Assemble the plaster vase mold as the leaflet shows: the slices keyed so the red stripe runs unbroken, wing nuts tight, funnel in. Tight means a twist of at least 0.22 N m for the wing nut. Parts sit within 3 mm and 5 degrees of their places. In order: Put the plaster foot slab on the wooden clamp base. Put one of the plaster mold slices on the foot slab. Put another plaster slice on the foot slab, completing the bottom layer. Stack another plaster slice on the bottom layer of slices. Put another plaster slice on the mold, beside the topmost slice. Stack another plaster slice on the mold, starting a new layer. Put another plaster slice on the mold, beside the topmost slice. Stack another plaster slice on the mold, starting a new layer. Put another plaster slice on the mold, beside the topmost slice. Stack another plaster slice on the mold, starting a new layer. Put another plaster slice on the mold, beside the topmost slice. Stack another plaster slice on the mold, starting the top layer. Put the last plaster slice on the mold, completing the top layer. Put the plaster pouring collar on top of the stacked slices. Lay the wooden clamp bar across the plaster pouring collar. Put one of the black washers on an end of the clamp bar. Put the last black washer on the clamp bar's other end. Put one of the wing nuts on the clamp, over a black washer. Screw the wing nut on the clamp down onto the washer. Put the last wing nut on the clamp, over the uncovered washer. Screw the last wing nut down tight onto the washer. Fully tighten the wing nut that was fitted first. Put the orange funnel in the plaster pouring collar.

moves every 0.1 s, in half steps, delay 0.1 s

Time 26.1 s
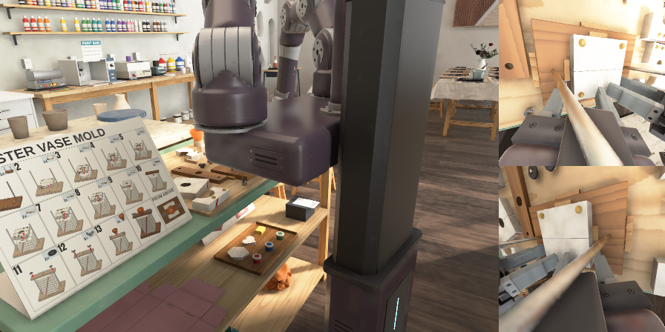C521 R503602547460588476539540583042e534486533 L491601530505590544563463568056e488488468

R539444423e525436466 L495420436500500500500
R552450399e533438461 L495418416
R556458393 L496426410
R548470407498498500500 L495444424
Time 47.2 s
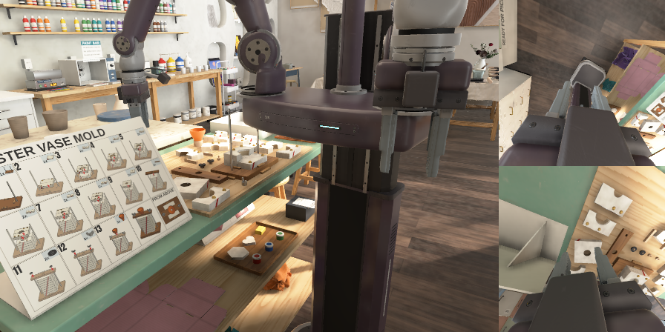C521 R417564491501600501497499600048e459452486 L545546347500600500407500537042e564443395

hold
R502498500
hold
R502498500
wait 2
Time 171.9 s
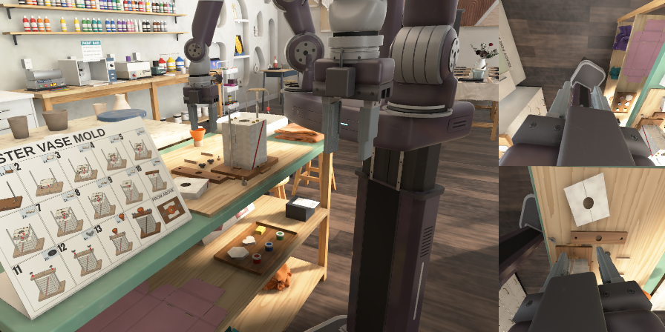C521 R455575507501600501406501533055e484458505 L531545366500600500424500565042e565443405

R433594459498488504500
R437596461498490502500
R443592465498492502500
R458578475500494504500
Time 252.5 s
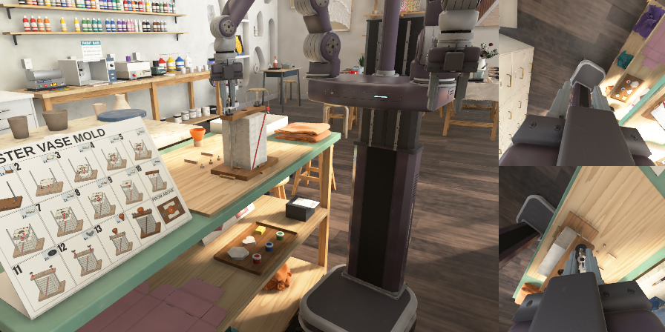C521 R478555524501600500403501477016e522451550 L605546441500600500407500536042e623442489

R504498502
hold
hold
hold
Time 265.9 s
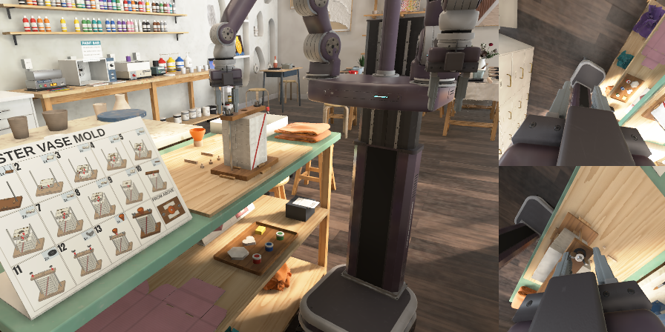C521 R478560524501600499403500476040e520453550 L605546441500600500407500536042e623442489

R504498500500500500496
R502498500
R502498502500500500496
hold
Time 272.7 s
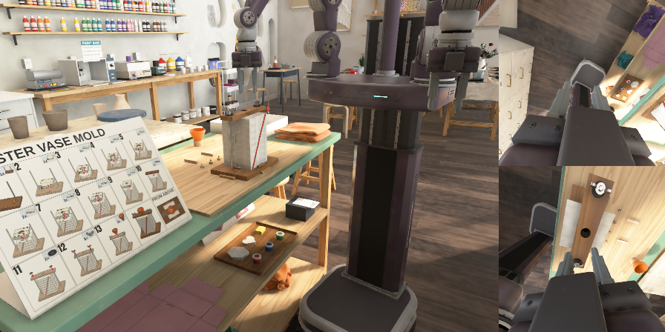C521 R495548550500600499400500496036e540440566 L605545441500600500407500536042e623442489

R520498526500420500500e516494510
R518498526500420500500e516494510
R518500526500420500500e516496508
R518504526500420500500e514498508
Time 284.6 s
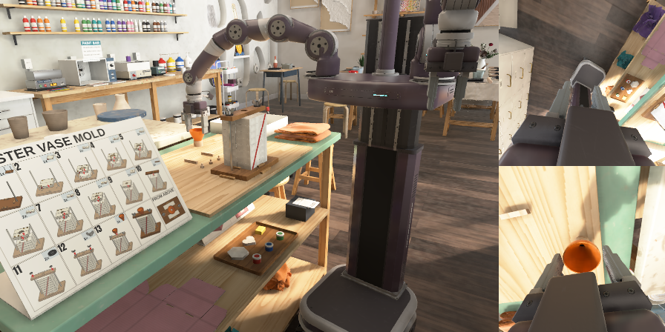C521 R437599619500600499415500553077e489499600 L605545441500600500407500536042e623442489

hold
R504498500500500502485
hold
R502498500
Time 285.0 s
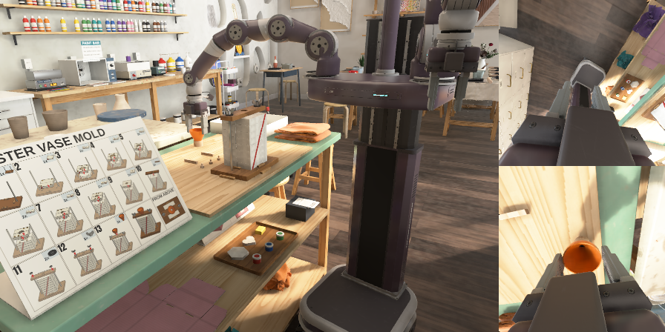C521 R437599619499600499415499553065e489499600 L605545441500600500407500536042e623442489

hold
R502494500
R502486500
R502476500
R502464500
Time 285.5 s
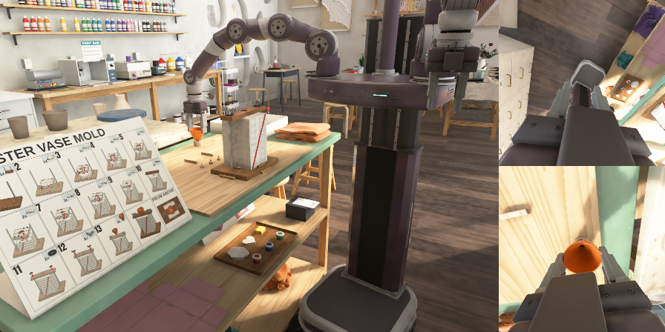C521 R437597619499600499415499553065e489497600 L605545441500600500407500536042e623442489

R502458500
R502454500
R502464500
hold
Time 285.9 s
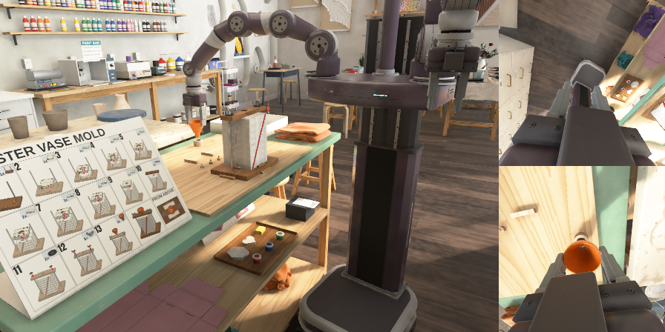C521 R437589619499600500415499553065e490491599 L605545441500600500407500536042e623442489

R502494500
hold
hold
R510476488500496500500
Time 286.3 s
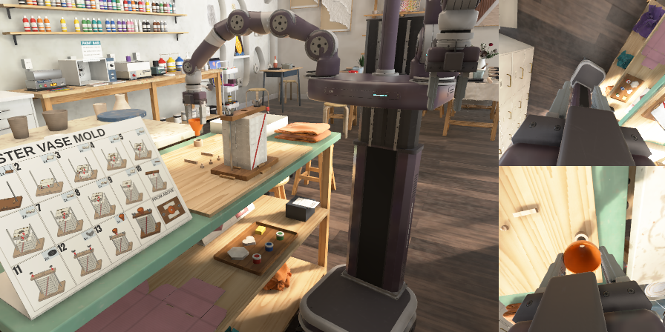C521 R437588619499600499415500553065e491490599 L605545441500600500407500536042e623442489

R520454472500492500500
R537436449502484500500
R551428429500478500500
R560426415500476498500
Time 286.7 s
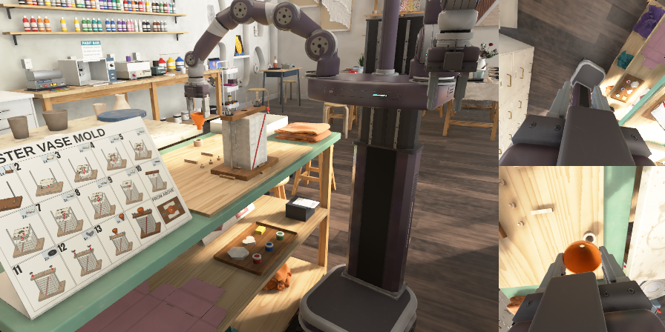C521 R444577609498600500410498543065e496475593 L605545441500600500407500536042e623442488

R562430409500474498500
R564434407498472498500
R566436407498472498500
R566436407498472496500
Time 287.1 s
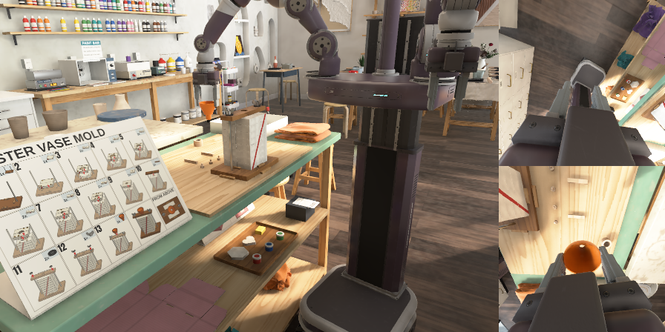C521 R457563590498600501403498525065e508458582 L605545441500600500407500536042e623442489

R566436407498472496500
R566438407498472496500
R566440405498472498500
R568444403498470498500
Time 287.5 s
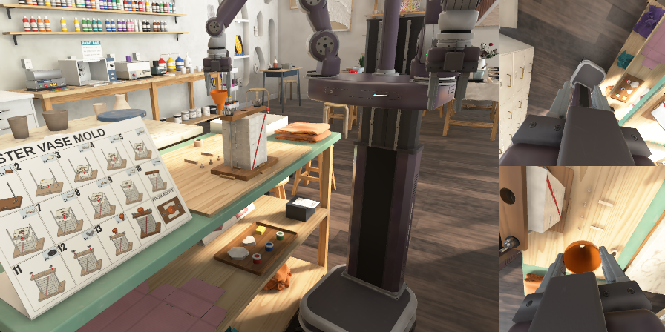C521 R470550570499600501400499504065e522446572 L605545441500600500407500536042e623442489

R572452403498470496500
R574468403496472496500
R572484409496474496500
R559504429498480496500
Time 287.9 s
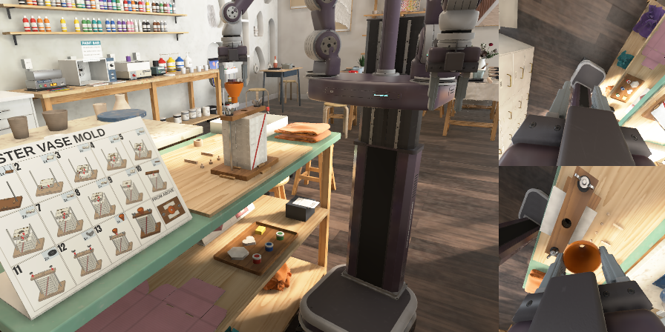C521 R485543550500600500401500484065e536441565 L605546441500600500407500536042e623442489

R543518453498486498500
R522516476
R508506492496498498500
hold
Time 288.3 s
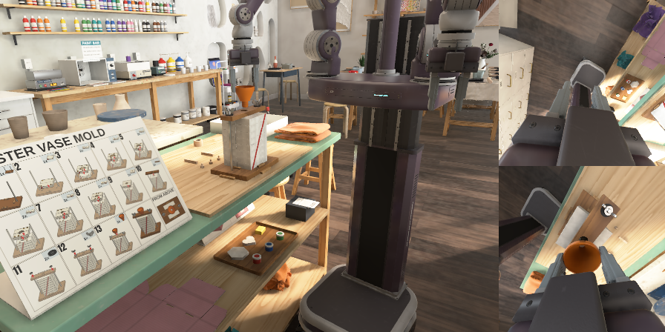C521 R491546543501600499403501477065e537441563 L605546441500600500407500536042e623442489

R502498502
hold
hold
hold
hold
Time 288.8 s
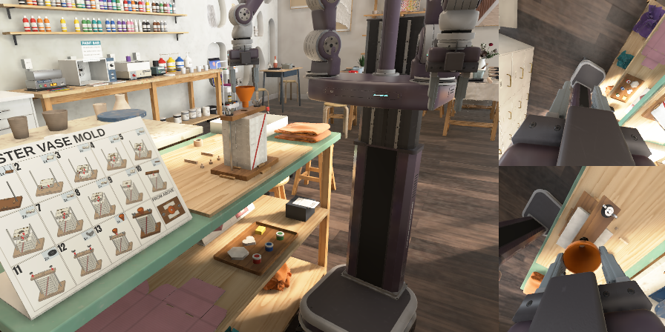C521 R491546543501600499403501477065e537441563 L605546441500600500407500536042e623442489

hold
hold
hold
R500500502
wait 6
R498504500
R496510498502500502500
R496512496
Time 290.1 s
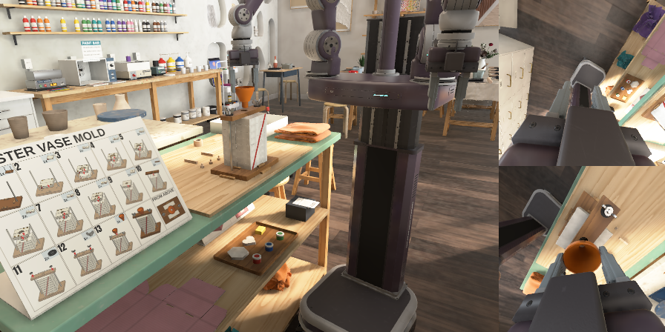C521 R490547543501600499403501477065e535442563 L605545441500600500407500536042e623442489

R500510498
R502510500
R502508502
R502504502
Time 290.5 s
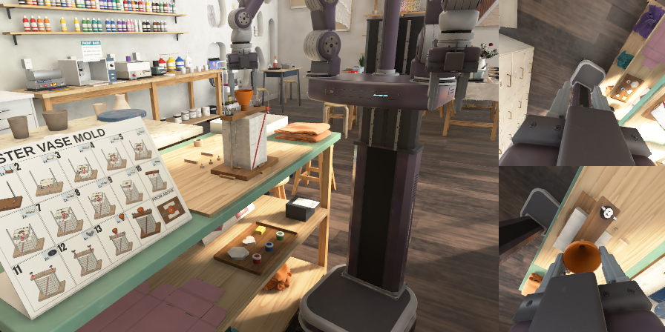C521 R490550542501600500403501477065e534442562 L605546441500600500407500536042e623442489

hold
hold
hold
R502508502
R502518502
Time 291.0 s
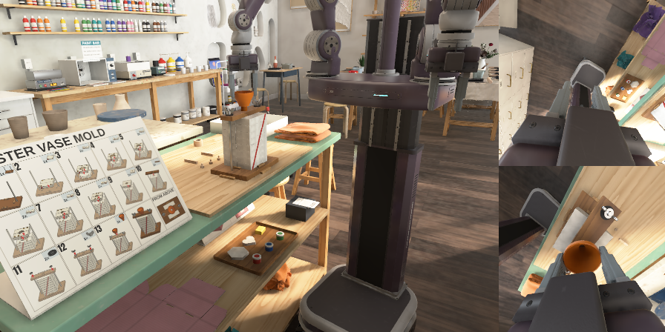C521 R490550543501600499403500477065e533443561 L605546441500600500407500536042e623442489

R502518502
R500514502500500500510
hold
R502502502
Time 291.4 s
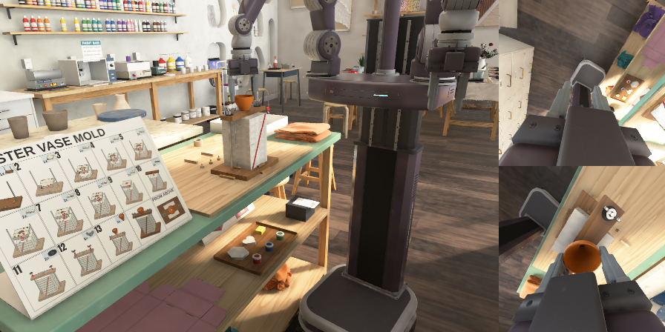C521 R490554543501600499403501477075e531444561 L605546441500600500407500536042e623442489

hold
R502494500
R502476500
R502456498
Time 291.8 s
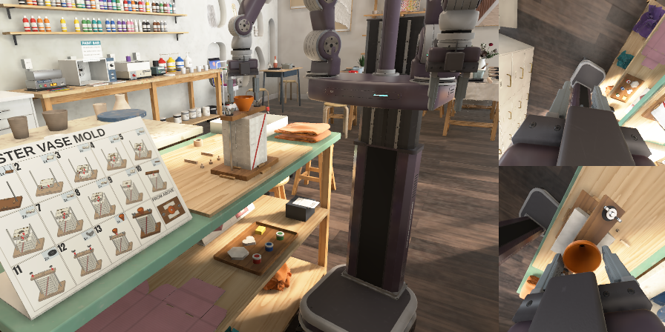C521 R490552542500600499403500477075e533443561 L605546441500600500407500536042e623442489

R510446490
R518444474
R535450449
R549456423
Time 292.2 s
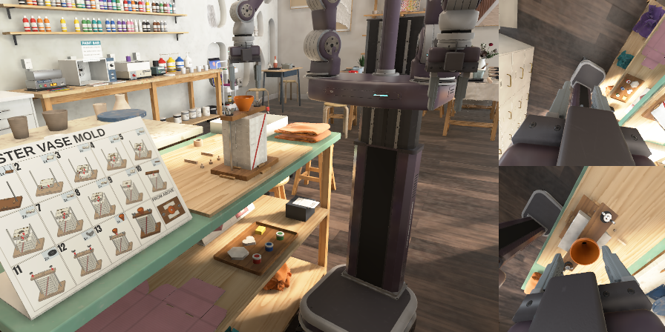C521 R494541537500600500403500477075e541439562 L605545441500600500407500536042e623442489

R558464411
R558470413
R547478429
R535484447
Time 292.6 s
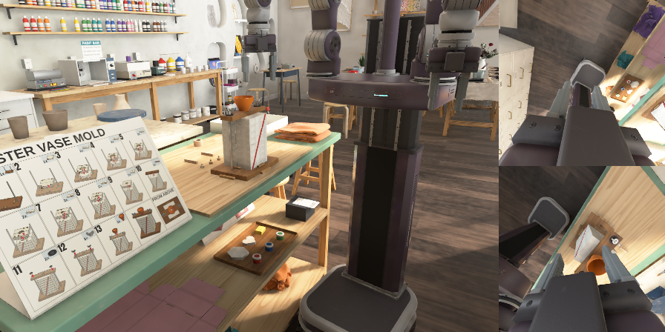C521 R505534519500600500403500477075e546438559 L605546441500600500407500536042e623442489

R518492472
R506498492
R502500500
hold
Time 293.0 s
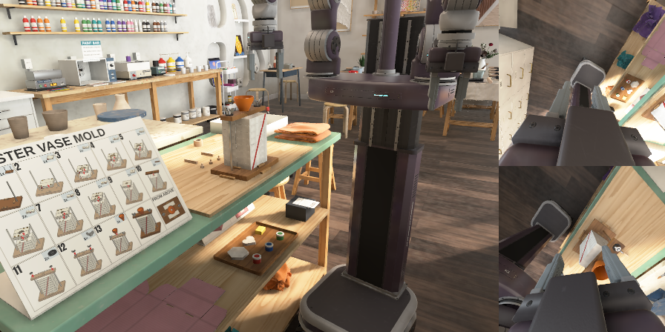C521 R508534515500600500403500477075e547438558 L605546441500600500407500536042e623442489

R502500502500500500500
hold
hold
hold
hold
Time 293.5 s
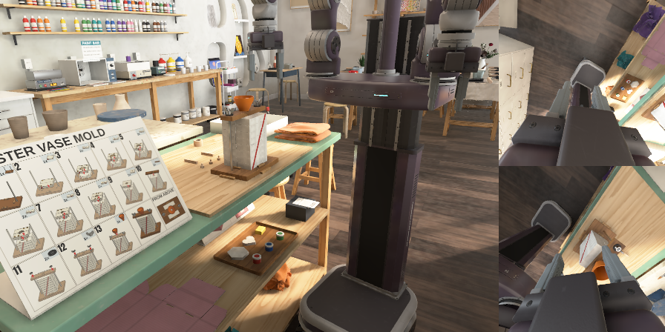C521 R508534515500600500403500477075e547438558 L605546441500600500407500536042e623442489

hold
hold
hold
hold
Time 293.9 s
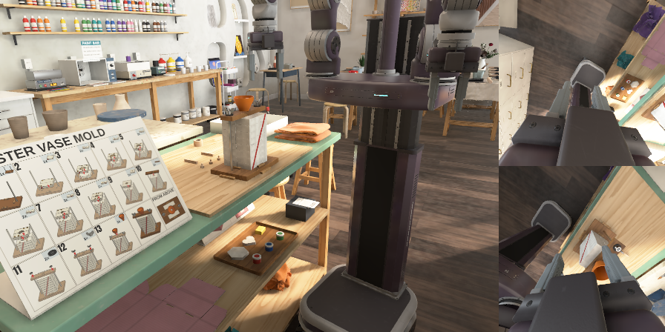C521 R508534515500600500403500477075e547438558 L605546441500600500407500536042e623442489

hold
hold
hold
hold
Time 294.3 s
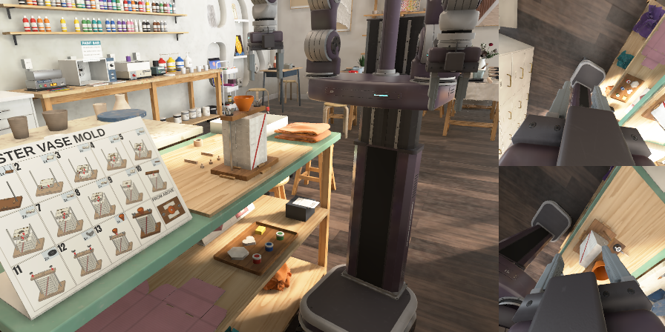C521 R508534515500600500403500477075e547438558 L605546441500600500407500536042e623442489

done
